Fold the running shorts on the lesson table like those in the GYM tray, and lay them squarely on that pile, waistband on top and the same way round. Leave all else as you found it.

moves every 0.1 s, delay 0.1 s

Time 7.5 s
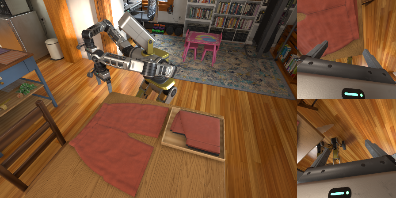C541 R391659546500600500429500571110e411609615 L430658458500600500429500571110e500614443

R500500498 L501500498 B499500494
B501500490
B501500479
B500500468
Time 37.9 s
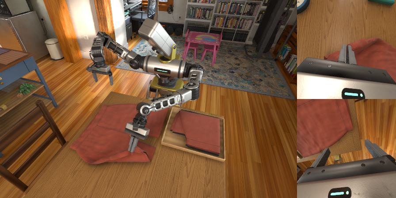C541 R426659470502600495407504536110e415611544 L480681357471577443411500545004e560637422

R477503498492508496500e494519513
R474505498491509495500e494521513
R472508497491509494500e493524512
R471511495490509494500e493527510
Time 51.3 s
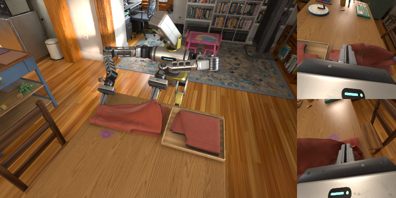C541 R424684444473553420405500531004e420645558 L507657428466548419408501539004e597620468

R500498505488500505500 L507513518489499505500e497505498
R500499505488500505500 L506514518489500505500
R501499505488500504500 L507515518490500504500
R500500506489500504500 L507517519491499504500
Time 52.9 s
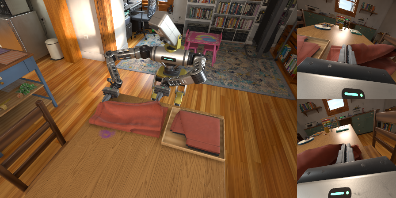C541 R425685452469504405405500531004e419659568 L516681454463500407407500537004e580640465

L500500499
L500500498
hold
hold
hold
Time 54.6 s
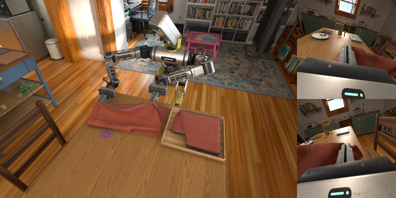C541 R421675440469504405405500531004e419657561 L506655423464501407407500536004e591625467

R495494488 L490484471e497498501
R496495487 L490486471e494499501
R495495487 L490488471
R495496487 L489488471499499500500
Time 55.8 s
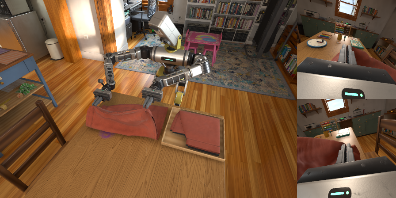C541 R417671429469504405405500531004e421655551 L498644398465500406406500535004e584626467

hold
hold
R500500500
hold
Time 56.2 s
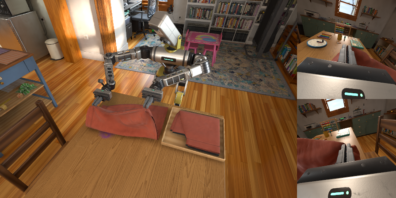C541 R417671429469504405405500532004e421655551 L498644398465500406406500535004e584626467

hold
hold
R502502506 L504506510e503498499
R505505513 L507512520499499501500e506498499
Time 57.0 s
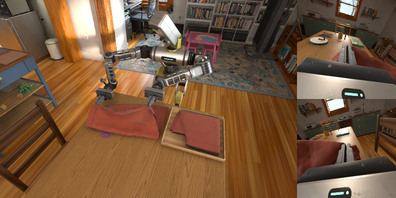C541 R419674435469504405405500531004e420655555 L501651409466498406406500534004e587626467

R505507513 L508519524499499501500e501507498
R504507512 L509520523e499508498
R503507512501500500500 L509521523498499501500e498508498
R504508511 L508521524497499501500
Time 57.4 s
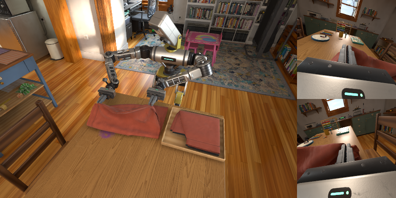C541 R421677441468504405405500532004e420656560 L505659419467497406406500533004e588628466

R504509511502500499500 L508522524497499501500
R504509511502500499500 L508523523497500501500
R503508510502500499500 L509523523497500501500e491514499
R503509510502500499500 L509525523497499501500e490515499
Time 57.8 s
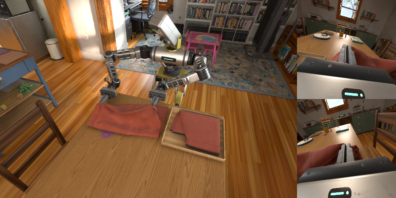C541 R423681446469507405405500531004e419657563 L508669429467492406406500533004e586634465

R503510510502500499500 L508526523497499501500e487519500
R503511509503500499500 L508527523497499501500e490527499
R503511509 L508527523497499501500e498537497
R503511509502500499500 L508528523497499501500e501545499
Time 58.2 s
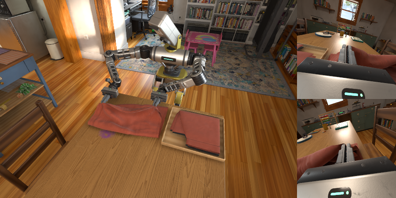C541 R424685450469511406405500531004e419657566 L512680440468487406405500532004e581642464

R503511508502500499500 L508530522497500501500e502546502
R502511506502500500500 L508543528497501500500e498550505
R499498498500500500500 L500499500498500500500
hold
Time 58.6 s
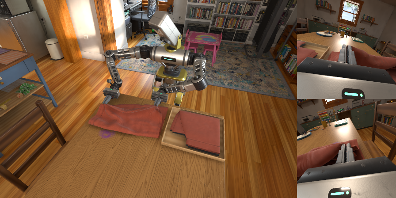C541 R425689453469513406405500531004e419657568 L513681441469487406405498531004e584651463

hold
L499500501
hold
hold
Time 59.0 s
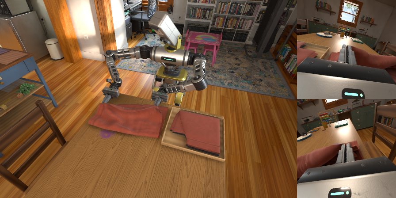C541 R425687452469512406405500531004e419657568 L513681441470485406405498531004e584651463

hold
hold
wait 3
R500501502
R501502504
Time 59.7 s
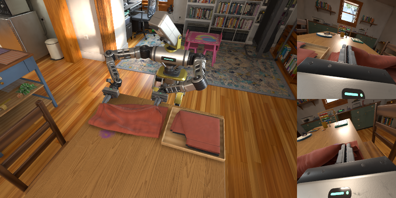C541 R425687452469513406405500531004e419657568 L513681441470485406405498531004e584651463

R501502505
R501501504499500500518
R501500504
R502500505500500500520
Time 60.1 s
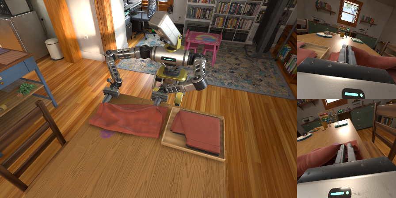C541 R425688454469512406405501531021e419657569 L513681441470485406405498531004e584651463

R503499509502500500500
R504499513503500499506
R506497515503500499500
R506495516504500499508
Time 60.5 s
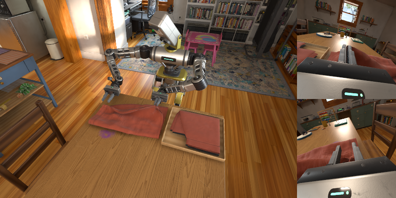C541 R426687458469515406405500531035e418656573 L513681441470485406405498531004e584651463

R505492515509500497500
R505490513514500495508
R506484512516500494500
R506482511516500494500
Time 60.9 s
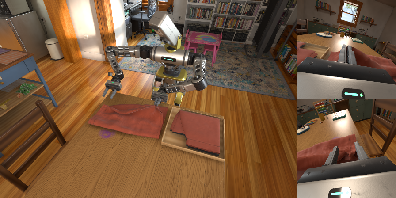C541 R429683464470530410405500532051e419653579 L513681442470485406405498531004e584651463

R504488507510500496500
R502497502
R500501500501500500500
hold
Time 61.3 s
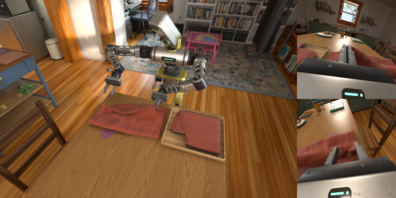C541 R430679467471542414405500532051e419650581 L513681441470485406405498531004e584651463

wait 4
R500501499
hold
hold
hold
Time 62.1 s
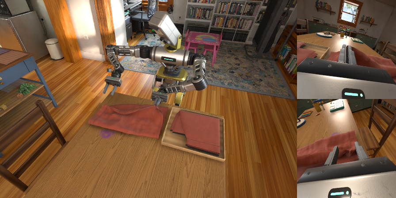C541 R430679467471542414405500532051e419650581 L513681441470485406405498531004e584651463

L501504504505500498500
L502508508511500496500
L504509509514500495500
L504510510514500495500e506498499
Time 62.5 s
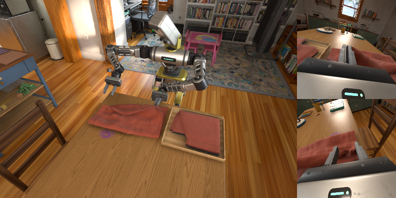C541 R430679467471542414405500532051e419650581 L514683444469496405405499531004e585652463

L504511511514500495500e505498499
L504512512512500495500e504500499
L505513513508500496500e501505500
R500499500 L505513514e496508501
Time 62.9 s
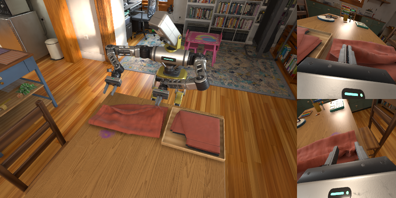C541 R430679467471542414405500532051e419650581 L516688449469516406405499531004e588651463

L504513514e493511502
L504514513499500501500e493511502
L504513512496500502500
L504512511493500502500
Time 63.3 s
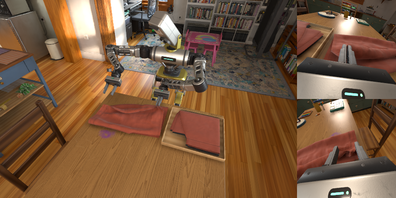C541 R430679467471542414405500532051e419650581 L517694455469516406405499531004e585655463

L503512510492500503500e493521504
L502511508492500503500e511546507
L502510506491499503500e519554510
L504509505491499503500e513540511
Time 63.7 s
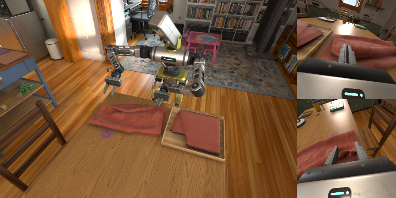C541 R430679467471542414405500532051e419650581 L518699459469504405405499531004e584667465

L502506504494500502500e506519506
L501503502
hold
hold
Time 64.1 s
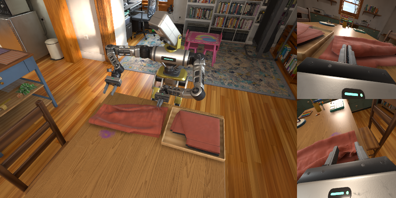C541 R430679467471542414405500532051e419650581 L519701460469496405405499531004e588678469

hold
hold
L500500501
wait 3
L501500500500500500512
hold
hold
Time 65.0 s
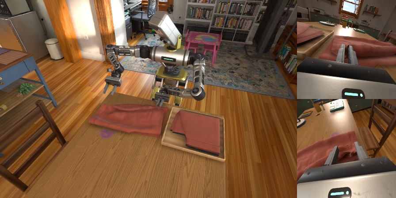C541 R430679467471542414405500532051e419650581 L519701460469496405405499531016e588678469

hold
hold
hold
hold
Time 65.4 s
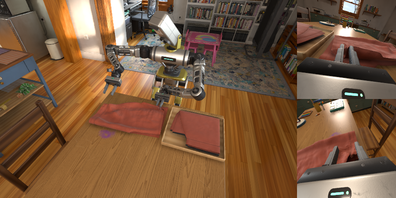C541 R430679467471542414405500532051e419650581 L519701460469496405405499531016e588678469

hold
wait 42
L500500500500500500507
L501500504502500499500
L503500508506500498507e506505501
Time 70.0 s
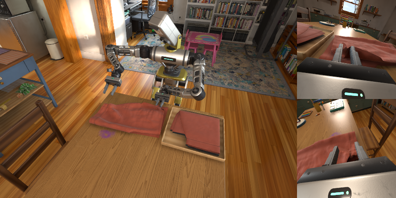C541 R430679467471542414405500532051e419650581 L519701460469497405405499531023e588678469

L505499512509500497500e511512504
L506497514509500497510e513517506
L506494512510500496500e511515506
L504490509511500496510e509512505
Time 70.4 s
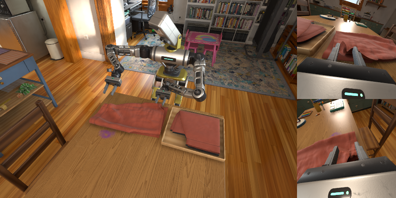C541 R430679467471542414405500532051e419650581 L521700466469510405405499531040e591682470

L502487506512500495500e508513506
L501486505513500495503e506521512
L501484503513500496500e503527517
L500483500512500496503e498533524
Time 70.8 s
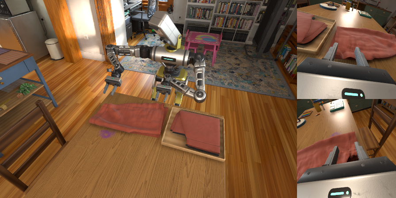C541 R430679467471542414405500532051e419650581 L522694468470530409405500531053e595689474

L498482496512500496500e489538533
L497481493512500496504e476541544
L496480490512500496500e461537553
L496479487511500496500e448526557
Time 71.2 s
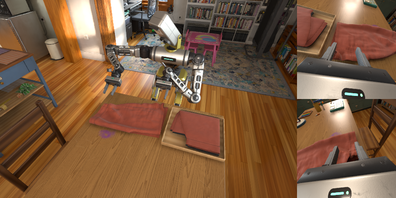C541 R430679467471542414405500532051e419650581 L521686466472549417405499531060e589705488

L498486489508500496500e457512542
Le480503519
hold
L500499500
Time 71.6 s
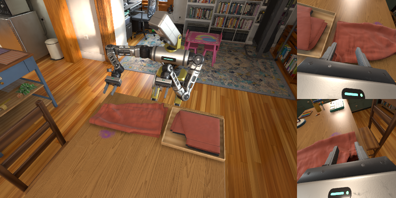C541 R430679467471542414405500532051e419650581 L521682463474558423405500532060e573711504

hold
L499499500
L497499500500501500500
L494499500499503499500e502496492
L490499500499505499500e505494485
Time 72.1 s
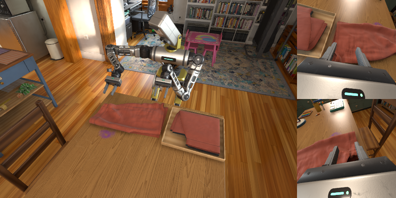C541 R430679467471542414405500532051e419650581 L520682463474557422405500532060e573711504

L487500500499507498500e505491481
L485501501499508496500e506489478
L484502500499509495500e507485474
L485504499499509494500e509482471
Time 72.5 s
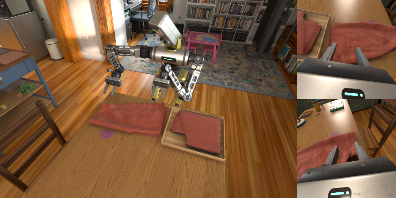C541 R430679467471542414405500532051e419650581 L515682463469557424409504541060e575708496

L488507497500509492500e511478469
L491509495502508491500e513473467
L496510491503506490500e515468467
L503512487504504488500e517464467
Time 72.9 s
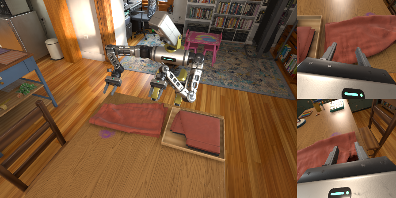C541 R430679467471542414405500532051e419650581 L510684462466561428416514552060e580698483

L511512483506501487500e519460468
L519511480508497487500e521457471
L526507477509494488500e523454475
L533503475511490489500e525452479
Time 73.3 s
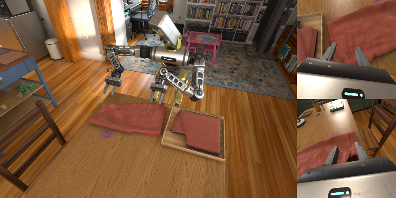C541 R430679467471542414405500532051e419650581 L514689455477572434420525554060e588681470

L540498475512486490500e526450483
L544492477512483492500e528450488
L546486480513480495500e529450493
Re499499500 L546481484513478497500e529453498
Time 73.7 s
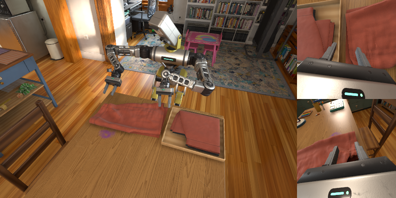C541 R430679467471542414405500532051e419650581 L531689444500584445414528542060e600660463

L545478489513477499500e530456503
L542475494513477502500e528460506
L538474499513477505500e528465509
L533472502512477506500e527468511
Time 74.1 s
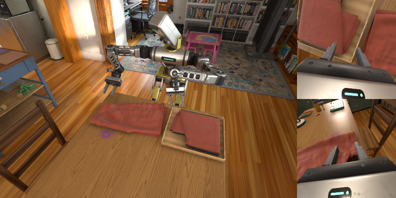C541 R430679467471542414405500532051e419650581 L550679439516592465404523516060e612641464

L529472504511479507500e525472513
L524473506511481508500e523477513
L519474508510483509500e521481513
L515477507508486508500e518485512
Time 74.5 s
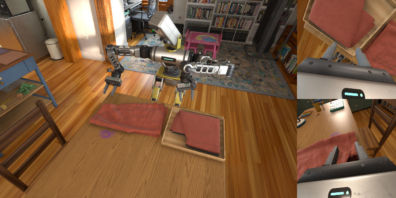C541 R430679467471542414405500532051e419650581 L563667441513598486401511488060e623629469

L512481506507488507500e515489511
L509484506506491506500e512492509
L506488505504493505500e509494507
L504493503502496503500e506496504
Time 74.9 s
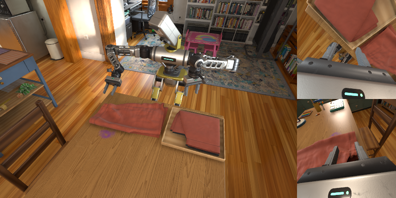C541 R430679467471542414405500532051e419650581 L568659444503600498404502471060e630624474

L502497501501498501500
hold
hold
hold
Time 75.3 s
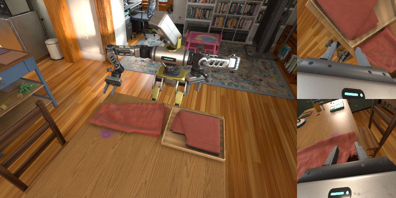C541 R430679467471542414405500532051e419650581 L569657445500600500406500466060e631623475

B500500501
B500500506
B500500516
L500500500 B500500527
R501500499 L501500500 B500500538
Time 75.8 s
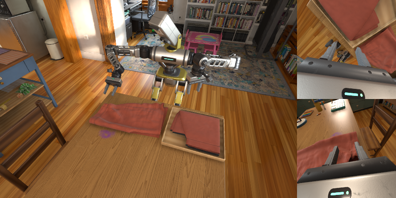C541 R432679464473542413405500530051e418650578 L572657445500600500406500465060e633623477

B500500547
B500500555
R500500500500499500500 B500500563
R501500500 L501500500 B500500569
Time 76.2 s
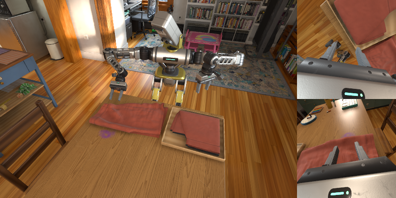C541 R447679449485542411401500517051e418650560 L588657449500600500412500452060e644623489

B500500574
B500500578
R500500499 B500500580
B500500580
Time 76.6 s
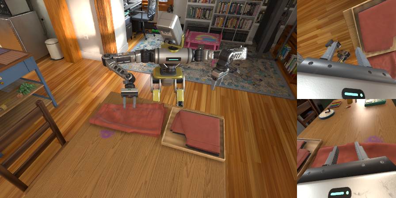C541 R475679430506542410400500494051e423650531 L613657461500600500425500434060e659623512

B500500579
B500500576
B500500572
B500500567
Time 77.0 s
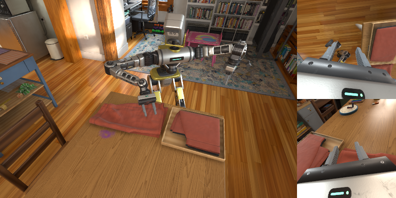C541 R510679416527542413404500470051e434650502 L636657479500600500442500418060e669623539

B500500560
R499499501 B500500552
L499500500 B500500543
B500500534
